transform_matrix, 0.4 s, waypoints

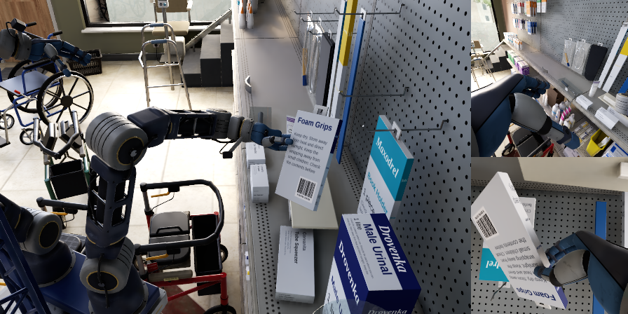R 557 -487 281, -30 -88 37, 62 -48 -62, 9, tips 13 27 104, 17 49 105, 3 48 105, -11 45 103. L 435 62 443, 21 -77 -61, -97 -25 -2, 81, tips 13 10 103, 18 -89 104, 3 -89 105, -11 -90 102. Camera -261 -724 837, 73 36 -58, 43 -90 -1
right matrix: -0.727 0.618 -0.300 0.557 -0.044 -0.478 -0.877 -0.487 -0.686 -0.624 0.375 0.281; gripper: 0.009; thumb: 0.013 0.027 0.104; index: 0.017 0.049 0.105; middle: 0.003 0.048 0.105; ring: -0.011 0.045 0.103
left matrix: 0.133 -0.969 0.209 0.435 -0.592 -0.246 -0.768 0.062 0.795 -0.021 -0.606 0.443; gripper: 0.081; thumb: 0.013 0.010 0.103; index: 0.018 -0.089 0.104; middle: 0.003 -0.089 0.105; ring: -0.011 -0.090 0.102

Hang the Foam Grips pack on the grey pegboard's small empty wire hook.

right matrix: -0.548 0.663 -0.510 0.612 0.114 -0.545 -0.831 -0.472 -0.828 -0.514 0.223 0.313; gripper: 0.000; thumb: 0.011 0.044 0.098; index: 0.017 0.036 0.100; middle: 0.004 0.045 0.104; ring: -0.010 0.042 0.102
left matrix: 0.132 -0.969 0.209 0.435 -0.592 -0.246 -0.767 0.062 0.795 -0.022 -0.606 0.443
